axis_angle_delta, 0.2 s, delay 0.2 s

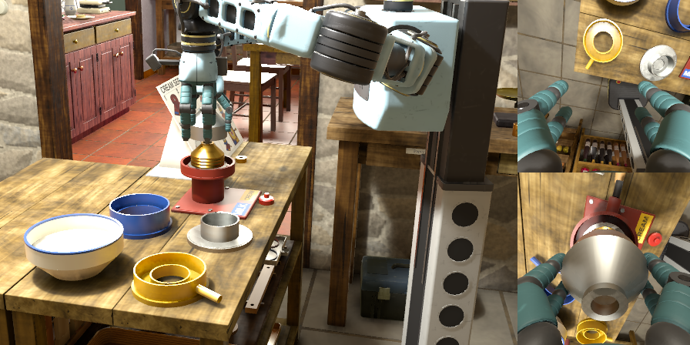R 470 -179 210, 0 0 -100, -100 -5 0, 85, tips 19 -50 131, 19 52 132, -19 52 132, -19 -50 131. L 447 273 329, 0 0 -100, 0 -100 0, 80, tips 19 47 131, 19 -49 131, -19 -49 131, -19 49 131. Base. Camera 342 1397 631, 0 -94 -33, -100 0 2

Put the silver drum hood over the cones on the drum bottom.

right position: -0.1 0.0 -4.9; rotation: 0.75 -0.65 -0.17 0.1; gripper: 7.0; thumb: 0.0 2.5 -0.1; index: 0.0 -4.0 -0.4; middle: 0.0 -4.0 -0.3; ring: 0.0 4.1 -0.5
left position: 0.0 0.0 0.0; gripper: 4.7; thumb: 0.0 -1.9 0.0; index: 0.0 1.7 0.0; middle: 0.0 1.7 0.0; ring: 0.0 -1.7 0.0
